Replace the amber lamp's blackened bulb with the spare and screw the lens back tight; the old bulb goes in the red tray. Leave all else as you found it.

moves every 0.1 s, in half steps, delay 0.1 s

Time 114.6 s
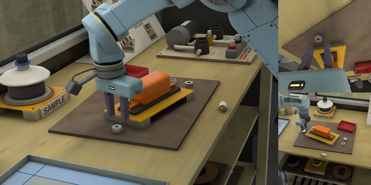C522 R481603481500600500424500565030e533522426

R533434563
R534442564
R533458565
R535474567
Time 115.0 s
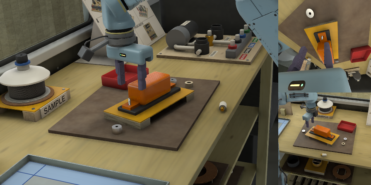C522 R488590494500600500424500565057e539518433

R535490569
R536500568
R525506549
R517508531
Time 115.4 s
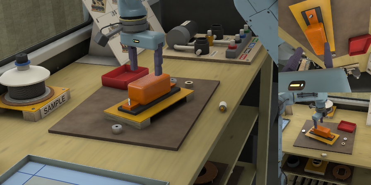C522 R495588509500600500424500565062e540519441

R506506515
R504502508500502500500
hold
hold
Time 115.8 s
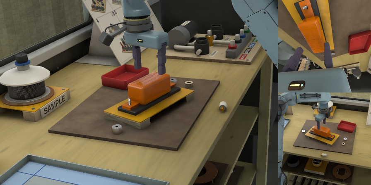C522 R497589512500600500425500566062e539520444

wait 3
R500516500
R500532497
R500542497
R501542498
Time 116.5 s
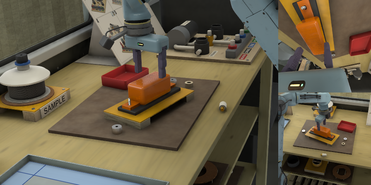C522 R497592512500600500425500566062e538520444

R503532500
R502516497
R502506497
R501502498
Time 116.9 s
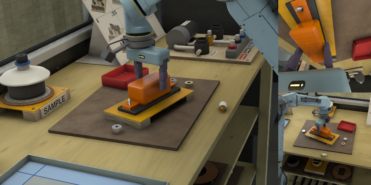C522 R498599511500600500425500566062e537521444

hold
R500500500500500500485
R500500500
hold
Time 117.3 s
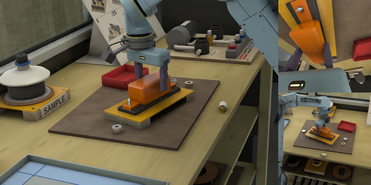C522 R498599511500600500425500566060e537521444

hold
hold
hold
R500500500500500500495
hold
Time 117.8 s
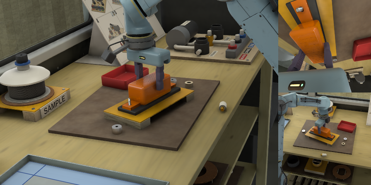C522 R498599511500600500425500566051e537521444

hold
R500484500
R500468500
R500456500
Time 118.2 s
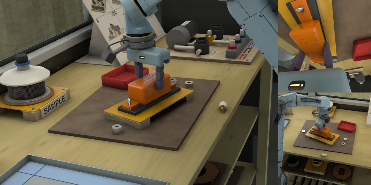C522 R498598511500600500425500566051e537521444

R497452500
R489454502
R475462503
R446484509500498500500
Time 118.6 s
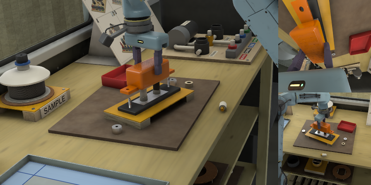C522 R497588511500600500425500566051e539519444

R418504513
R406530514
R409548514
R412564513499498502500e434572528
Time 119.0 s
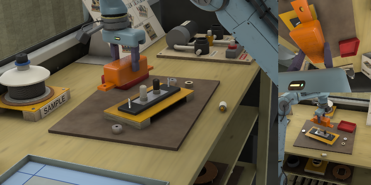C522 R481588513500600500424500565051e530528448

R425568513e442572524
R451562508e462552517
R475554503
R492534501
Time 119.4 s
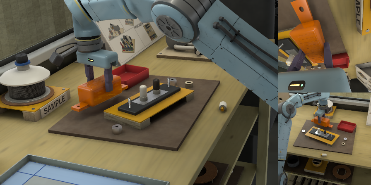C522 R466602516500600499424501565051e518542454

R497520500
hold
hold
R502502501500500500500
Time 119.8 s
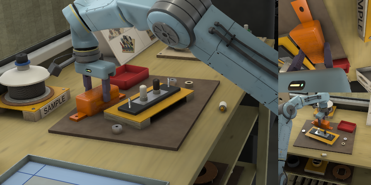C522 R465607516500600500424500565051e516544454

hold
hold
R500502500500500500510
R500502500500500500508
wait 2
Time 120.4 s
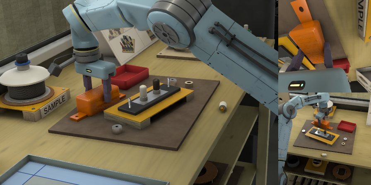C522 R465607516500600500424500564058e516544454

hold
hold
R499490502
R498478503
R503466502500498500500
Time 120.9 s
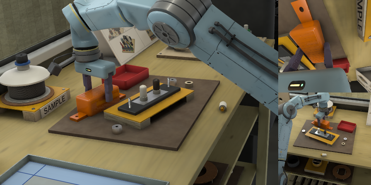C522 R464606516500600500424500565059e516544454

R513460500500492500500
R536460495500480500500
R562464492500468500468
R578466489500460500500
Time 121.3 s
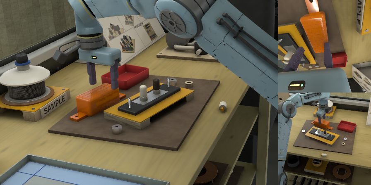C522 R470598516500600500417500556059e520539454

R583470490501456498500
R586476490501456498500
R586484490500458500500
R586492490500460500500
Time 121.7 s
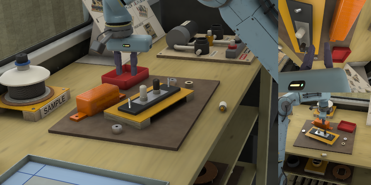C522 R488592513500600500404500527027e534525450

R578496489501462498500
R553500493500472497500
R532500497498484499500
R516500499500494500500
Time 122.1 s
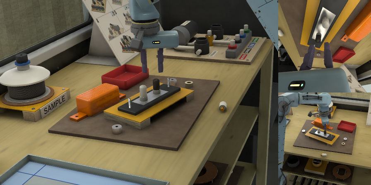C522 R502591512500600500400500503027e546516448

R508500499500498500500
hold
hold
hold
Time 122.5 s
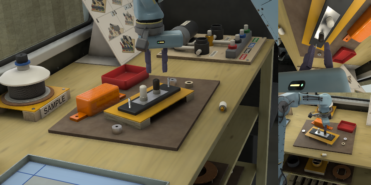C522 R504591511500600500400500501027e548515447

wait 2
R500514500
R500530500500498500500
R500538500
R500540500
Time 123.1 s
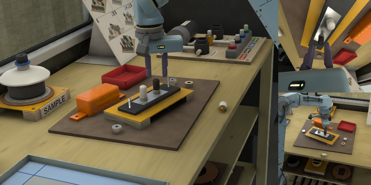C522 R504595511500600500400500500027e547516448

R503530500
R504516501
R506506499
hold
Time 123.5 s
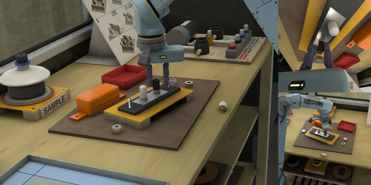C522 R504601511500600500400500500027e545517449

hold
R502500501500500500483
hold
hold
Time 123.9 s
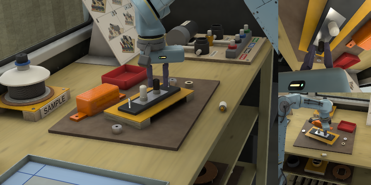C522 R505601511500600500400500500021e545517449

hold
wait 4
R500496500
R500492500
R500488500
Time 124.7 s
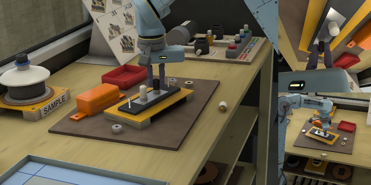C522 R505601511500600500400500500015e546517449

R500490500
hold
hold
hold
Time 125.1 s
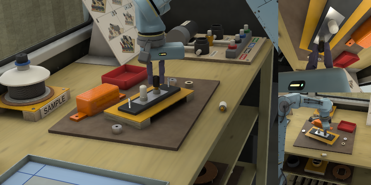C522 R505599511500600500400500500015e546516448

R500488500
R496474505500498500500
R489474522505484504500
R479484544507468508500
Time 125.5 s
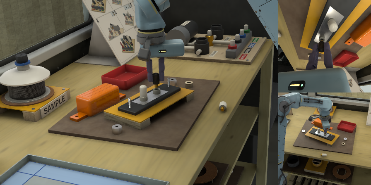C522 R505596512500600500400500499015e547516448

R469490567509452512500
R461494581512442514500
R456498587516436515500
R455504592519434515500
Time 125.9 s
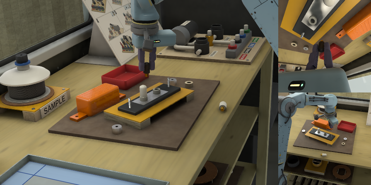C522 R498593525491600505406493467015e546519457

R455510592522434514500
R458516589522436514500
R464518573522446511500
R471518561520456510500
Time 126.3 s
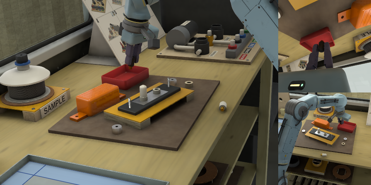C522 R489595544478597511434493426015e544527472

R479512541515470507500
R486508525510482503500
R492504511504490501500
R496502505502496501500
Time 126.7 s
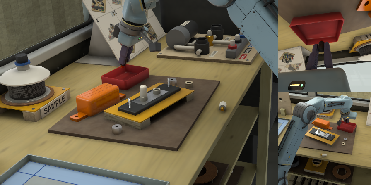C522 R484598554470594515454500411015e544532480

hold
hold
R500500500
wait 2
R502514501
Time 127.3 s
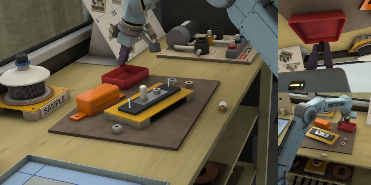C522 R484598554469594515456500410015e544533480

R503530502
R503540502
R502538501
R500528500
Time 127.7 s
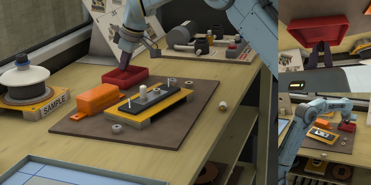C522 R484604555469594515456500410015e544534482

R500518500
R500508500
hold
hold
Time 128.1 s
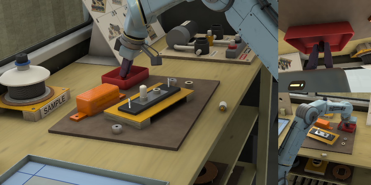C522 R484608555469594515455500410015e543535482

R498502499500498500512
hold
R500502500500500500500
hold
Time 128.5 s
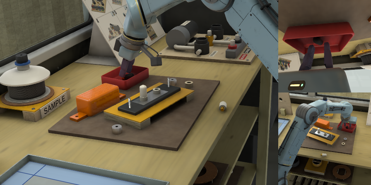C522 R484608555469594515456500410028e543535482

hold
hold
hold
R500488497
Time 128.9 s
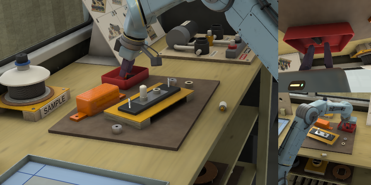C522 R484608555469594515456500410028e543535482

R499478494500498500500
R512474487500488497500e507484488
R528476476498476493500
R550478460497460490500
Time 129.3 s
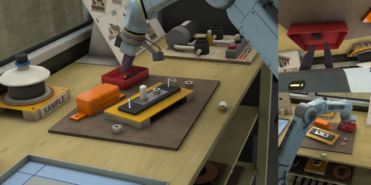C522 R486604552470594513462500408028e544533481

R569486449496446489500
R579492439494438491500
R585498434492434494500
R585500434492434497500
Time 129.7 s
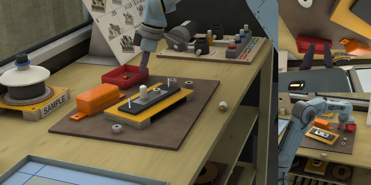C522 R501601541474596498502499400028e554525478

R584502436491432498500
R585502434489432502500
R585502434489434504500
R585504434488434509500
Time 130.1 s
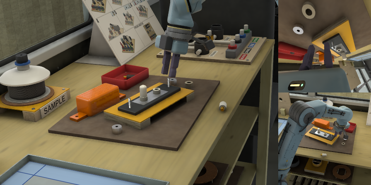C522 R519602527479596480549492413028e568518475

R586506433487432510500
R587508435485434513500
R584510436485436516500
R575512444487444518500
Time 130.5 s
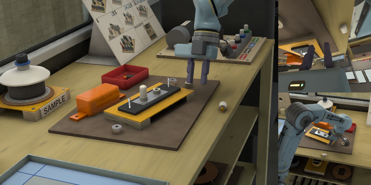C522 R537603512485591462585493448028e578513472

R560512455488456516500
R541508469489470512500
R525504481494482505500e519500505
R512504491498490503500e519502505
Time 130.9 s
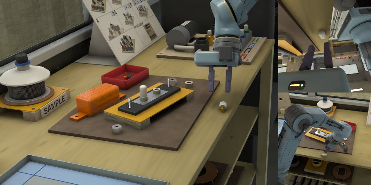C522 R549605503488586451597499475028e585512471

R508502496e512502504
hold
hold
hold
hold
